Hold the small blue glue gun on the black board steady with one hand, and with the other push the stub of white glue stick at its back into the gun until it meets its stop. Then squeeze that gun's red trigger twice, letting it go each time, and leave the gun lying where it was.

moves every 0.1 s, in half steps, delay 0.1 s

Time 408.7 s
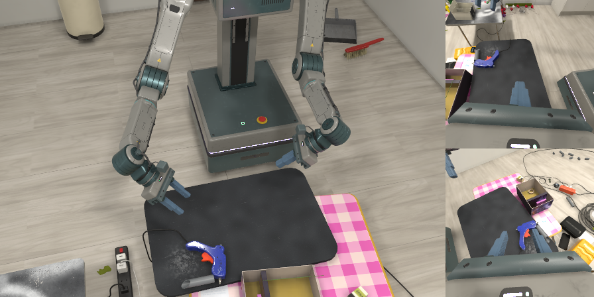C548 R474763434568570481473500404052e444730535 L547764473429570499498500600000e579736563

R499550503e502554496 L501550502e501552497
R499552503e503554498 L501552502e501552497
R499550503e502552496 L501552502e501552497
R501552502e503552498 L499554503e501552497
R501550502e503552498 L501552502e501552497
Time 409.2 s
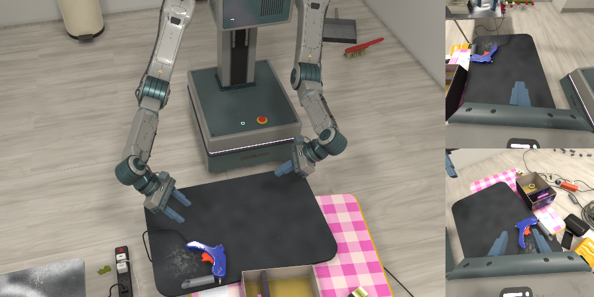C548 R474775434568570481473500404052e444742535 L547775473429570499498500600000e579747563

R501550502e503552498 L501552502e501552497
R501550502e503552498 L501552502e501552497
R501548502e503552498 L501548502e501550497
R501548502e502552496 L501548502e501550497
R501550502e503552498 L501550502e501550497
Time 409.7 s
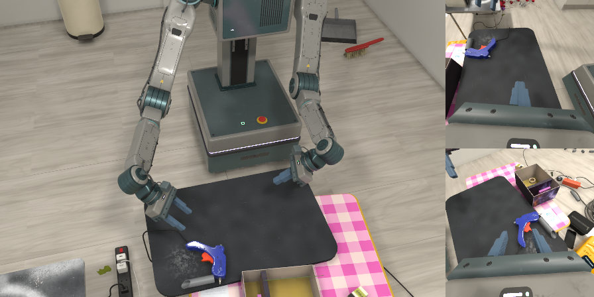C548 R474785434568570481473500404052e444752535 L547786473429570499498500600000e579758563

R501550502e503552498 L501552502e501550497
R501550502e503552498 L501550502e501550497
R501550502e503552498 L501550502e501550497
R501548502e502552496 L501548502e501550497
R501546502e502552496 L501548502e501550497
